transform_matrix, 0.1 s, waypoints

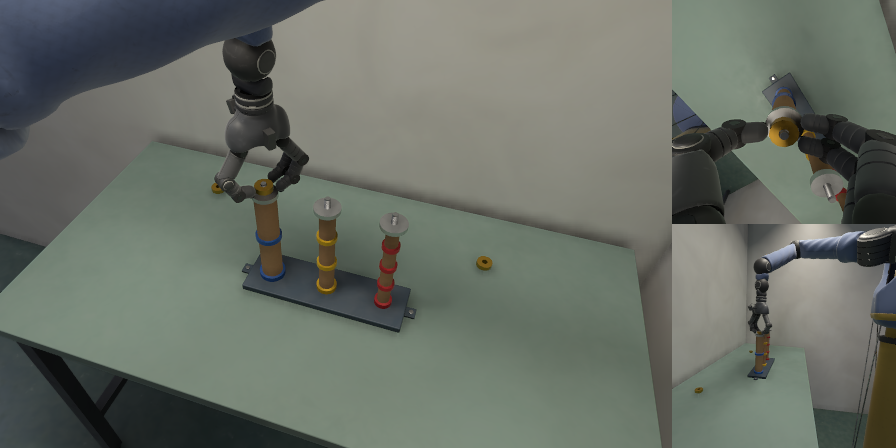R 258 -737 253, 0 0 -100, -13 -99 0, 36, tips 0 -30 158, 15 28 160, -15 28 160. Base. Camera -330 -358 859, 51 -49 -71, -68 -74 2
matrix: 0.991 -0.130 0.002 0.258 -0.130 -0.991 -0.001 -0.737 0.002 0.000 -1.000 0.253; gripper: 0.036; thumb: 0.000 -0.030 0.158; index: 0.015 0.028 0.160; middle: -0.015 0.028 0.160
base: 0.000 0.000 0.000

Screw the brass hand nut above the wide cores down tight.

matrix: 0.990 -0.139 0.003 0.256 -0.139 -0.990 0.000 -0.736 0.003 0.000 -1.000 0.252; gripper: 0.027; thumb: 0.000 -0.023 0.158; index: 0.015 0.024 0.160; middle: -0.015 0.023 0.160
